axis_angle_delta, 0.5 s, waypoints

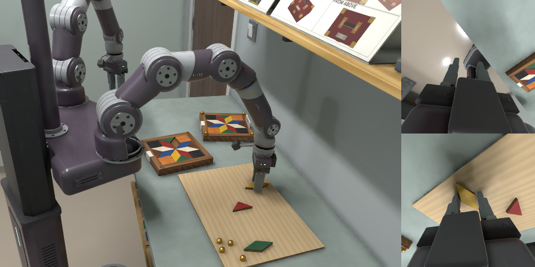R 493 -321 26, 0 0 -100, -65 -76 0, 43. L 325 370 160, 1 0 -100, 30 -95 1, 42. Base. Camera -314 -972 756, 56 67 -48, 79 -61 6

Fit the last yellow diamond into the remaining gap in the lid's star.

right position: 0.0 0.0 -0.3; rotation: -0.92 -0.38 0.03 0.4
left position: 0.0 0.0 0.0
base: 0.0 0.0 0.0
